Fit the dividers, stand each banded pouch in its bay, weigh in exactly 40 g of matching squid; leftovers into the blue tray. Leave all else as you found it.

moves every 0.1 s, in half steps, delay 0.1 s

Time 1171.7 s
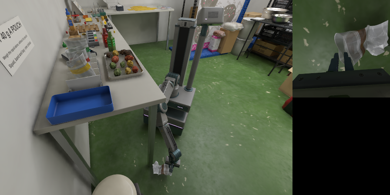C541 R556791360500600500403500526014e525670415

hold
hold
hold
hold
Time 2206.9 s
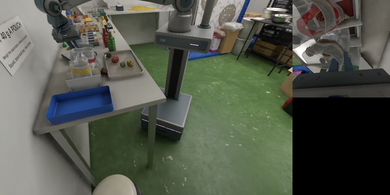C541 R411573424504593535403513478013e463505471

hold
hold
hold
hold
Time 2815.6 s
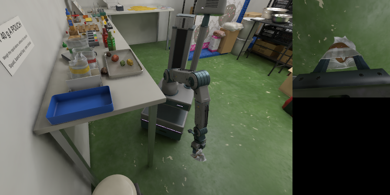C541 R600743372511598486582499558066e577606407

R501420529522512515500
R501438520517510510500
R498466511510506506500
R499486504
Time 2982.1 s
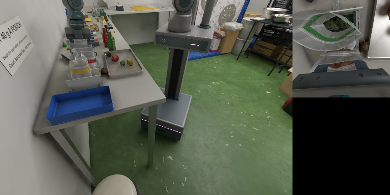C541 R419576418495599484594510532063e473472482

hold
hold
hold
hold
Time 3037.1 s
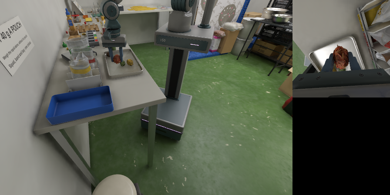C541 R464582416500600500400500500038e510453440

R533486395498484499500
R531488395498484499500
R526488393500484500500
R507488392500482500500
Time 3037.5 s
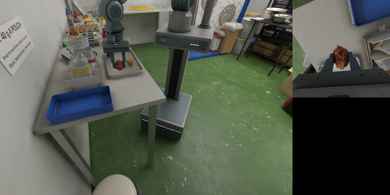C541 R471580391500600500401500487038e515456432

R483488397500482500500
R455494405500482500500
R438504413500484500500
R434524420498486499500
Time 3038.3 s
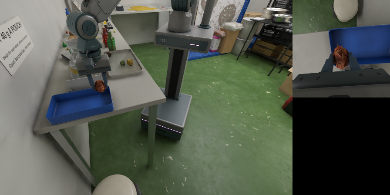C541 R456585357500600500406500467038e507484415

hold
hold
R500498500499500502500
R498500499
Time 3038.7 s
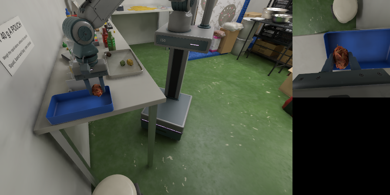C541 R453588354501600500406500465038e505490414

hold
hold
hold
R502526488500506500500
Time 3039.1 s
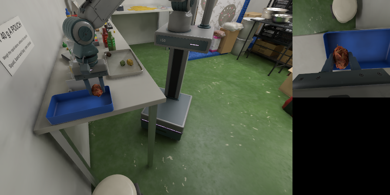C541 R453588354500600500406500465038e505490414

R501552477500510500500
R502570480
R501562490500502500512
R500538500
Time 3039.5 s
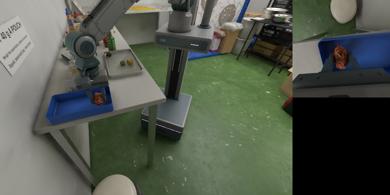C541 R453598351500600500405500469038e504499411

R500516500
hold
hold
hold
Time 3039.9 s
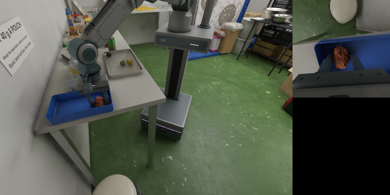C541 R453601351500600500405500469050e504503411

hold
hold
hold
hold
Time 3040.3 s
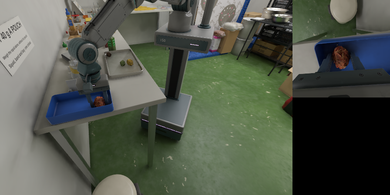C541 R453601351500600500405500469050e504503411

hold
hold
hold
hold
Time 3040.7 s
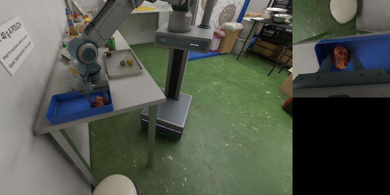C541 R453601351500600500405500469050e504503411

hold
hold
hold
hold
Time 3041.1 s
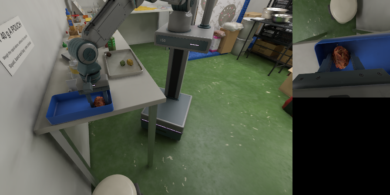C541 R453601351500600500405500469050e504503411

hold
hold
hold
hold
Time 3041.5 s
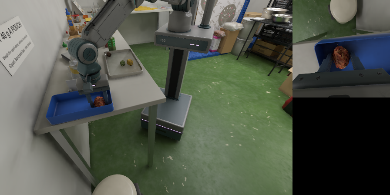C541 R453601351500600500405500469050e504503411

hold
hold
hold
hold
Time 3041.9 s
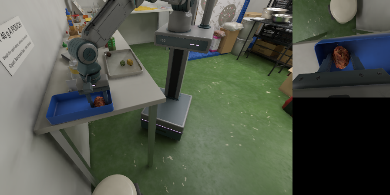C541 R453601351500600500405500469050e504503411

hold
hold
hold
hold
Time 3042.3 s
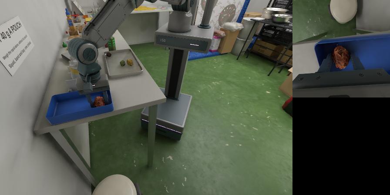C541 R453601351500600500405500469050e504503411

hold
hold
hold
hold
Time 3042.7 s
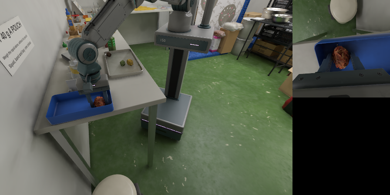C541 R453601351500600500405500469050e504503411

hold
hold
hold
hold
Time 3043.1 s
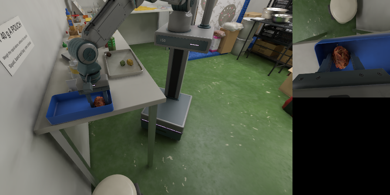C541 R453601351500600500405500469050e504503411

hold
hold
hold
hold
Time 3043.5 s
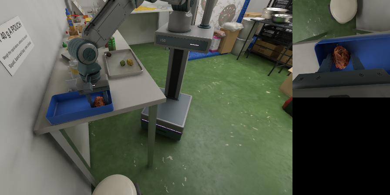C541 R453601351500600500405500469050e504503411

hold
hold
hold
hold
R499468502
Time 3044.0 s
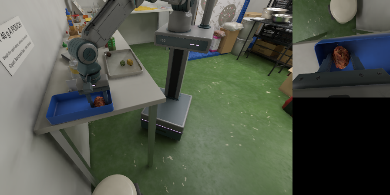C541 R453601351500600500405500469050e504503411

R501436504
R506418523500490500500
R512426543500478500500
R515438563500468500500e504398543
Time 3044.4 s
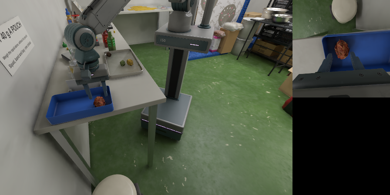C541 R454590354500600500406500465050e505494412

R517452576500464500521
R517466582502460499500
R520474581502460499500
R518484579500460500500
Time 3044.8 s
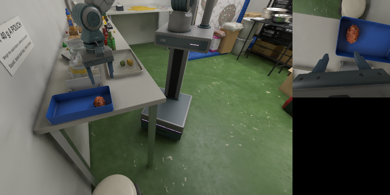C541 R457581367500600499416500445071e506474422

R518492580500460500500
R517500582500460500500
R520506581502460499500
R520510579502460499500
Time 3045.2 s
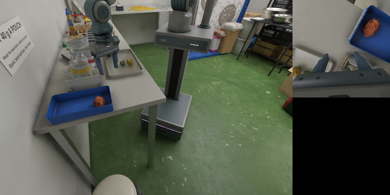C541 R461579385500600499438499421071e506462432

R518512580501460498500
R518514580500460500500
R519514583500462500500
R520514581500462500500
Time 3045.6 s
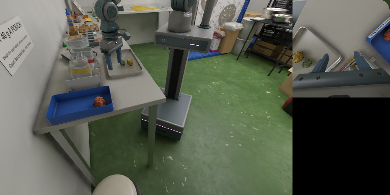C541 R465582402500600500463500407071e505456441

R518514580500460500500
R518516580502460501500
R520516581502460499500e484486547
R520516579501460498500
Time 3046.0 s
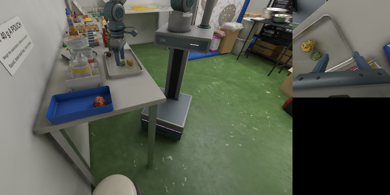C541 R469585418500600500490500400071e503452450

R517514582500460500500
R517516582500460500500
R518514579500462500500
R518514574502464501500
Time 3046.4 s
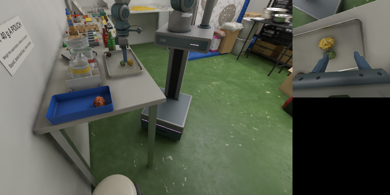C541 R473588435500600500519500402071e500449459

R514512565502468501500
R509508538
R504504516501494498500
hold
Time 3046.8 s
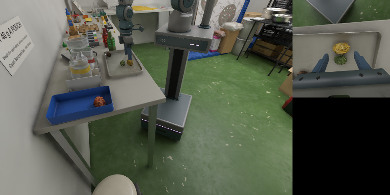C541 R476590445500600500536500407071e498448465

R500500500500500500500
hold
hold
R506524500500496500500
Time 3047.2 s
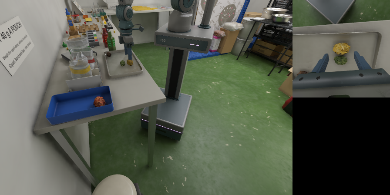C541 R476590445500600500536500407071e498448466

R512548502500492500500
R510562501
R504556501500496500500
R502536501
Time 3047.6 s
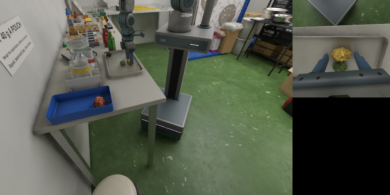C541 R477599446500600500540500408071e494454461

hold
hold
R500498500500500500480
hold
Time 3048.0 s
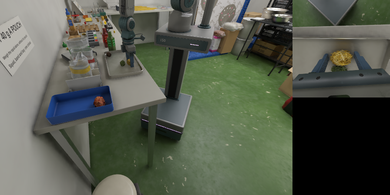C541 R477602446500600500540500409071e491457458

hold
hold
hold
hold
R500468500
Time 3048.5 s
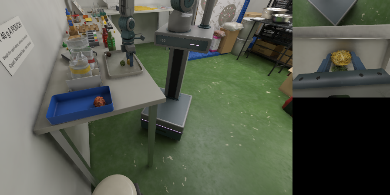C541 R477602446500600500540500409053e491457458

R499436496
R497428468500502500500
R497446434
R492470402500502500500
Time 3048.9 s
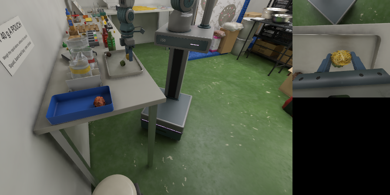C541 R477592444500600500540500408053e497450463

R492488387500504500500e508514452
R493498383e501524446
R493500383500504500500e500528444
R494498381
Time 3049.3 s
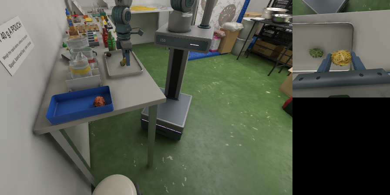C541 R475589420501600500538500407053e500452454

R494498381
R491498383500502500500
R491498383500504500500
R493498383498504501500
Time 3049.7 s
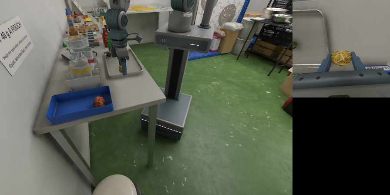C541 R474588398501600501537500407053e500458442

R491498383498504501500
R484498387
R471498393500504500500
R443498412
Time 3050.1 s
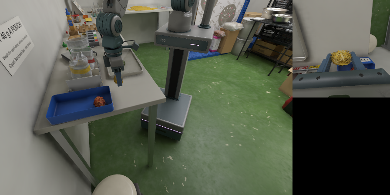C541 R471588372500600500534500406053e501468430

R414498431
R396498444498504501500
R395500448
R409502454499504502500
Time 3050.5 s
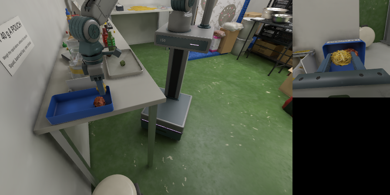C541 R454588357500600500532500405053e496485423

R429504464
R460502480
hold
hold
